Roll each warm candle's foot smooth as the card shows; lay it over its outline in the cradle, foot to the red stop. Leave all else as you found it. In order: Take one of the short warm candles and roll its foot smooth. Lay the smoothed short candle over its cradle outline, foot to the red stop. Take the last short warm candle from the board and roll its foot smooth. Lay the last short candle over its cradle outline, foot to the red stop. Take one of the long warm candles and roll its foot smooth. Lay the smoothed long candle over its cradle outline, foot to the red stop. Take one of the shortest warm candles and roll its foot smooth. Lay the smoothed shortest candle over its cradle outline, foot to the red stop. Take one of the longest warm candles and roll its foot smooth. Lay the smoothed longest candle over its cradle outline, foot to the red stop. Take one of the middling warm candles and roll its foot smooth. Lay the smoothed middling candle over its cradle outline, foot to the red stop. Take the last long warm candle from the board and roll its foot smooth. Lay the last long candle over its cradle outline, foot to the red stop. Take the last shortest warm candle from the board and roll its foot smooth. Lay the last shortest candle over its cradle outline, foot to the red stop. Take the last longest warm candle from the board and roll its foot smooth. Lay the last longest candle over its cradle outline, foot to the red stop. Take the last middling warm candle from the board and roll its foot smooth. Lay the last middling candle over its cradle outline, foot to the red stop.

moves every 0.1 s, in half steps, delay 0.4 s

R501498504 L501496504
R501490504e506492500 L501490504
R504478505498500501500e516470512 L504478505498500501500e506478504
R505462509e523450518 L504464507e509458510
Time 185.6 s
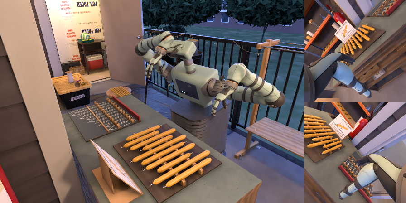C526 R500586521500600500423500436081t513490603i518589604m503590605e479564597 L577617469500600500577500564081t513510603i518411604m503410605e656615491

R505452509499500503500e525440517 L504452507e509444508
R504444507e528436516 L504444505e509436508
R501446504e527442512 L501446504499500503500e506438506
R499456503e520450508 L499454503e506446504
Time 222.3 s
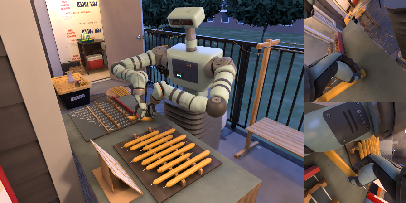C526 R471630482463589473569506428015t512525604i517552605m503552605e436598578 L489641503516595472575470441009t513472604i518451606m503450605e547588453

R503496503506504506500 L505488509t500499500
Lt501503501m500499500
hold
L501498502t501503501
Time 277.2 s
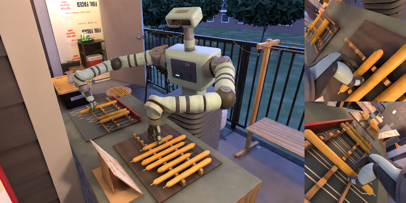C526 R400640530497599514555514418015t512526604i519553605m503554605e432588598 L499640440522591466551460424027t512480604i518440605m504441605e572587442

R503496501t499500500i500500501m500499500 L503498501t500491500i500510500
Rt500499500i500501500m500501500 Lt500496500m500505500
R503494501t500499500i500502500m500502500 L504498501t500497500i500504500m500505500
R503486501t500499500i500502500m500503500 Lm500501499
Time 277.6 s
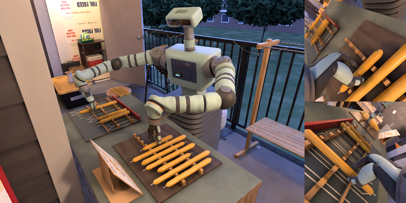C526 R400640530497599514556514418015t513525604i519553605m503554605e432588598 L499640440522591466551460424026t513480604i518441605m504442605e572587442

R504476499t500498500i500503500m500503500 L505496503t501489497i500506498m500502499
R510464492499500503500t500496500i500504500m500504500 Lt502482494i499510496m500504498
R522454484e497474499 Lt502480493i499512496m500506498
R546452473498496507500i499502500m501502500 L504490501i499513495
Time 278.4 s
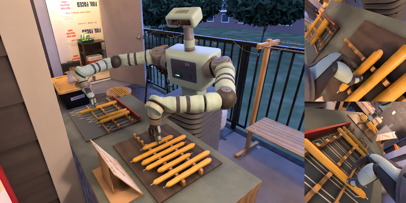C526 R405631526493599513556515419027t512520604i519559606m503559605e432583600 L500639440522591466551459424015t512474604i517447605m504446605e572587441

R611470439493492517500 L484468549506496517500
R609472435493490517500 L477476577507494527500
R606474432493490517500 L471482598510492537500
R606476432493492517500 L467486605511492541500
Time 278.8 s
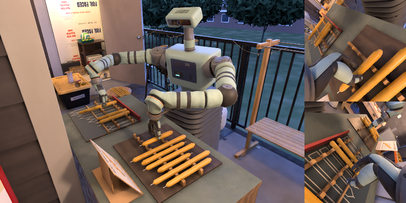C526 R427623514479597509558519421027t512520604i518559606m504560605e431579599 L499632443520592467553462424015t512475604i517448605m504447605e573584441

R604476431494492519500 L466488608511494541500
R597484437495492516500 L468494603510494537500
R590494446495492512500 L469500594510494530500
R574504457 L472506583507496523500
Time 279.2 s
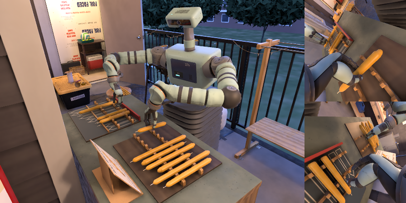C526 R453617496464593501560525424027t512520604i518559606m504560605e432577584 L490629466494596474565484426015t512475604i517448605m504447605e576588440

R561512468497498503500 L479510570506498517500
R544514481 L485508551504498511500
R529510491 L490504535502498508500
R516504497499500498500 L495502518501500504500
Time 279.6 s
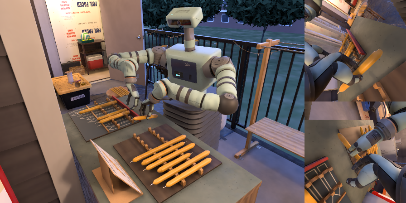C526 R469617485456590498561528426027t512520604i518559606m504560605e438575566 L484629483477595479570501428015t512475604i517448605m504447605e573596443

hold
hold
hold
R498506501506504506500t500499500i500501500
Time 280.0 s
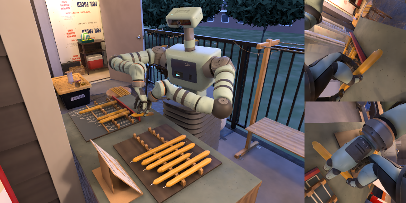C526 R476619482456590497561528426027t512520604i518559606m504560605e440576560 L481631491471594480570507429015t512475604i517448605m504447605e571601445

R494518500512508511500
R490524501509506510500
R488522502506504506500
R490516503
R495510504
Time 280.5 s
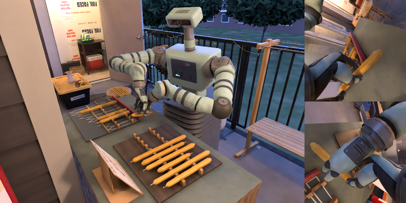C526 R475622482453588503558533426028t512519604i518560606m504560605e442575558 L481631491471594480570507429015t512475604i517448605m504447605e571601445

R497504503
hold
hold
hold
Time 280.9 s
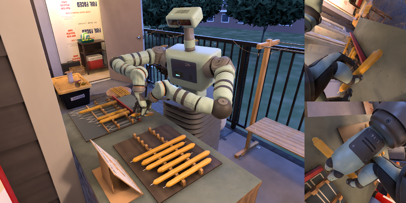C526 R473626482451587506556537426028t512519604i518560606m504560605e442577557 L481631491471594480570507429015t512475604i517448605m504447605e570601445

hold
hold
R499496504
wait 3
R502498499498500501500t501505500i500493500m500495500
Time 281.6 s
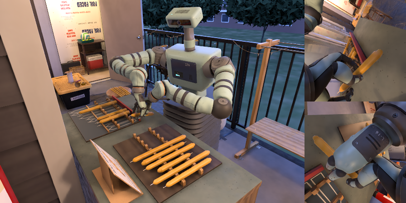C526 R473626482451587506556537426028t512519604i518560606m504560605e442577558 L481631491471594480570507429015t512475604i517448605m504447605e570601445

R504498499499498503500
R502496499499498503500i500493499m500495500
Rt500504500i500495499m500495500
Rt500499500i500498499m500497500
Rt500506498i500494498m500499499
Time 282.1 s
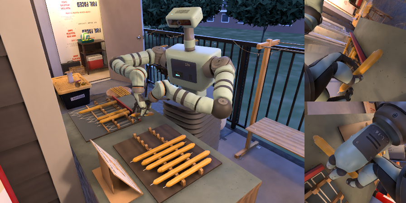C526 R473626482450587506556537426024t512521604i518557606m504557605e442577557 L481631491471594480570507429015t512475604i517448605m504447605e570601445

Rt501514496i499489497m500497498
Rt502520493i499486495m500495497
Rt502518494m500496498
Rt502518494i499486495m500495498
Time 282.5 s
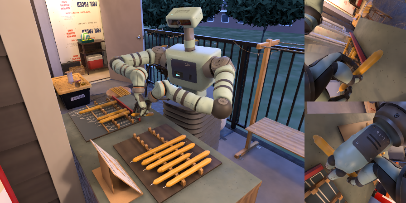C526 R473626482450586505556537426018t513523604i518553605m504552605e442577557 L481631491471594480570507429015t512475604i517448605m504447605e570601445

Rt501513496i499489497m500497499
Rt500505499i500496499m500499500
R503498503t500499500i500501500m500501500
Rt500499500i500501500m500502500
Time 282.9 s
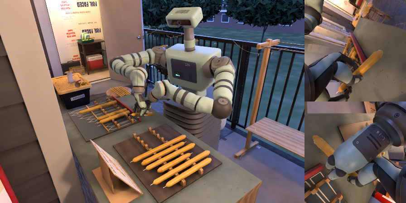C526 R473626482450586505556537426014t513525604i517552605m503551604e442577557 L481631491471594480570507429015t512475604i517448605m504447605e570601445

Rt500498500i500502500m500502500
Rt500498500i500502500m500503500
Rt500497500i500504500m500503500
R501496502i500503500
Ri500504499m500503500
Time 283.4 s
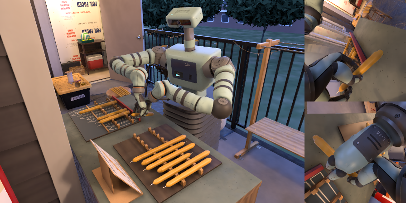C526 R473626482450586505556537426018t513523604i518554606m503553604e442577557 L481631491471594480570507429015t512475604i517448605m504447605e571601445

Rm500503500
Rt500499501i500502500m500503501
Rt500499500
Rt500499500
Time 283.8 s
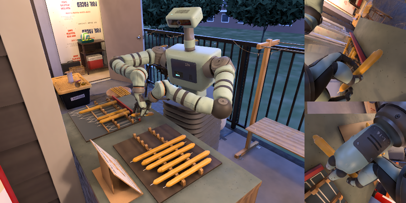C526 R473626482450586505556537426024t513521604i518558606m503556604e442577557 L481631491471594480570507429015t512475604i517448605m504447605e570601445

hold
hold
R503496503
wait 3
R500498500t500505500i500495500m500495500
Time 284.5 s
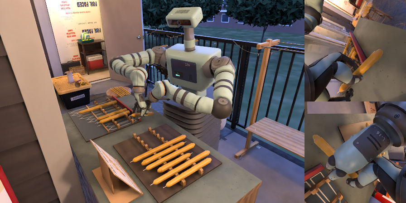C526 R473626482450586505556537426028t512519604i518560605m503560605e442577557 L481631491471594480570507429015t512475604i517448605m504447605e570601445

hold
Ri500494500m500494500
Rt500504500i500494500m500494500
R501496502i500495500
Ri500497499m500499499
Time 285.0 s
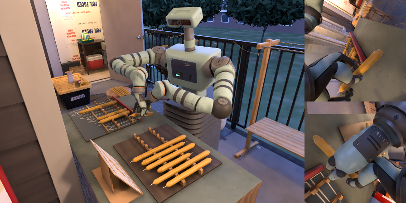C526 R473626482450586505556537426024t512521604i518558606m503557606e442577557 L481631491471594480570507429015t512475604i517448605m504447605e570601445

Rt501511497i500493497m500498498
Rt502518493i499489495m501495497
Rt502519493i499488496
Rt502519493i499486495m500493498
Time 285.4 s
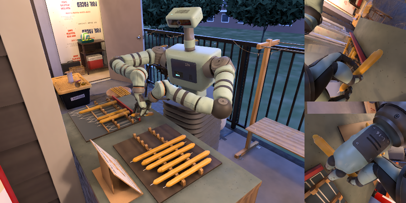C526 R473626482450586505556537426017t512523605i518553606m503552606e442577557 L481631491471594480570507429015t512475604i517448605m504447605e570601445

Lt501486496i500509497m500505498
L503498503t500495499i500503499m500502499
R503498503 L504498505t500501500i500499500m500499500
R499498503496498499500 L505494509499500498500t500501500i500499500
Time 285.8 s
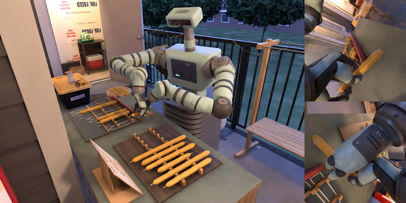C526 R473626482450586505556537426014t513526604i517553605m504552605e442577557 L481631491471594480570507429015t512475604i517448605m504447605e570601445

R494496502493496498500 L508488512500498494500t500501500i500498500m500498500
R492494502489496497500 L514484517501496489500t501502500i500498500m500497500
R492494502485494499500 L518482522502496487500t501504500i500495500m500495500
R496496508484492497500 L519488525501496483500
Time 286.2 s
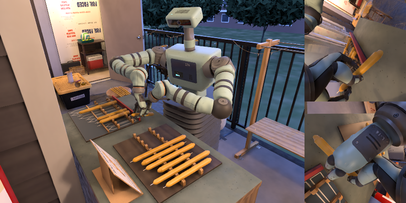C526 R473626482450586503556536426014t513526604i517553605m503551605e442578558 L482631491472594480570506429019t512477604i517446605m504446605e570601445

R502498508486492496500 L517498526502494480500m500497500
R506506506489496499500 L515510527502494480500i500498500
R508512506494498500500 L516518524502494480500
R510514505497498499500 L516520522502494480500
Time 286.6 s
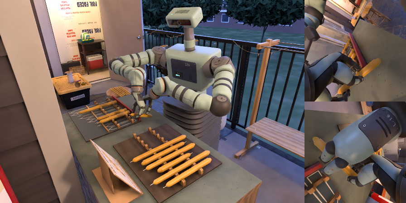C526 R471626482451587494560528425014t513526604i517553605m503551605e439581563 L485628495480596480572501431024t512479604i517443605m503442605e567595445

R510514505 L514518523503494482500
R508510504 L512514517501494485500
R505506503 L508508512501496491500
Rt501519493 L504502507501498496500
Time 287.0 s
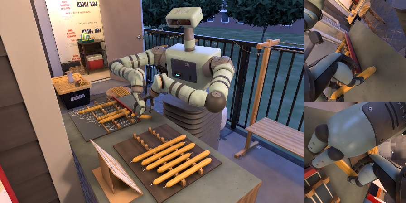C526 R472628483453587486563523425014t513526604i517553605m503551605e438585566 L488631500496598481575491434028t513481604i517440605m503440605e562593446

hold
hold
L503504501t500498500i500502500m500503500
L503512501t500492500i500508500m500509500
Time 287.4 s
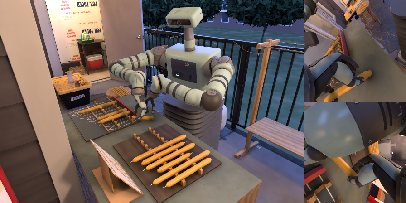C526 R473631483453587486563522426014t513526604i517553605m503551605e438586566 L491635503506598483576484437028t513481604i517440605m503440605e559592447

L504514501499500503500t500496500i500505500m500504500
L504510501t500494499i500504499m500502499
L503504501t500500501i500502500m500503500
Lt500498500i500504500m500505500
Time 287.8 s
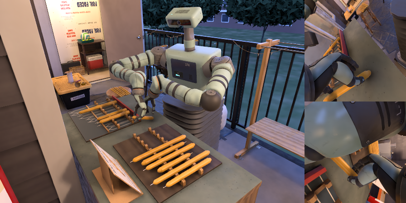C526 R473631483453587486563522426014t512526604i517553605m503551605e438586566 L491636504506598483576484437026t513480604i517441605m503442606e559593447

Lt500497500
Lt500498500i500501500m500501500
Lt501490497i500505498m500503498
R503498501503502503500 L502498499503502503500t500499500i500502500m500501500
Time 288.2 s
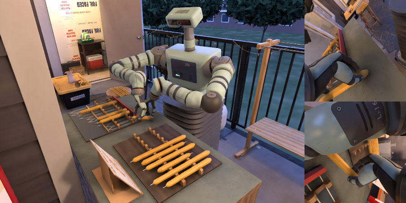C526 R473631483453587486563522426014t512526604i517553605m503551605e438586566 L491638503505598482576485437015t513475604i517447605m503447605e560595447

R506498498516512518500 L508502491516510518500t500497500i500502500m500502500e550546492
R510498492529522533500 L512504484529518533500t500492497i500505498m500503499e590576492
R513498489533526538500 L515510481535522537500t500501500i500499500m500501500e597576500
R510498492526520529500 L512512484526518529500t500503501i500498501m500499500
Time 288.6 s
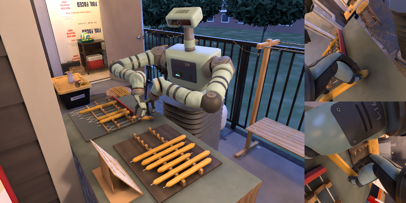C526 R473631483453587487563523425014t512526604i517553605m503551605e439585565 L491638503505598482576485437005t513469603i517451604m503451604e561595447

R499492504491494492500 L496510499489492493500i500496502
R487488517452466455500 L476504516454466454500t500497500i500501500m500504499
R473492528434454431500 L463504529436452432500t500495499
R474498525433452429500 L465508528433452429500m500504499
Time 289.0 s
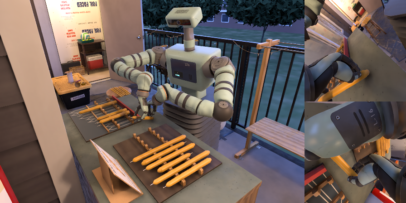C526 R474631482434574512543550425014t512526604i517553605m503551605e448576549 L492639501482598504567515427002t513466603i517453604m503450605e578609446

R490496509474484477500 L490502508476484476500m500501499
R511496490531524538500 L520494483531524538500m500502499
R533496472564544568500 L541494466564544568500e679632442
R533498472568548573500 L542500461568548573500t499495498e686636476
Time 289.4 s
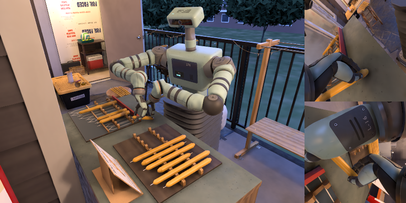C526 R473631484466590472571505430014t512526604i517553605m503551605e435594579 L489641503520594472579468448008t514472605i517453605m503451605e546587454

R511492494525520532500 L514502485525518532500t499497499
R487488517469480470500 L482502514469478470500
R469494533439458434500 L459504536439456434500m500507497
R468498531430450426500 L457508535430450426500
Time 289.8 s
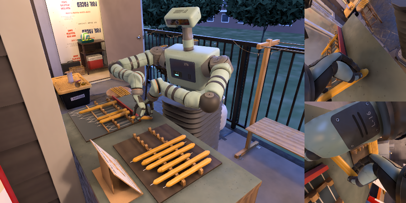C526 R474631482442581501553539424014t512526604i517553605m503551605e446578552 L492640501492600495572502431005t514469604i517453604m503449606e575607446

R487496513464476466500 L485504511466474465500t499494498m500502499
R511494490522518529500 L518494484524516528500t500491498
R533496472558540563500t500519493m501494497 L542494467559542565500
R534498470567548571500 L544500461566546573500t500493498e687634469
